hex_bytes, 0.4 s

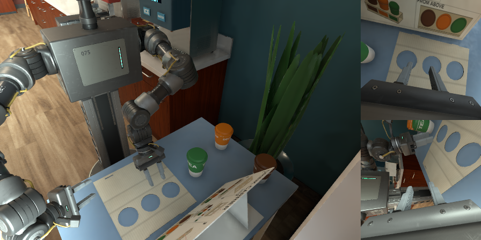R -294 653 416, 40 38 83, 23 84 -50, 41. L -79 728 512, 30 87 -40, -80 0 -60, 43. Base. Camera 819, 1 64 77, 100 -2 0

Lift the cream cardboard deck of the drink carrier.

800800800800800800A08760809A6A7FD5308099BE800800800
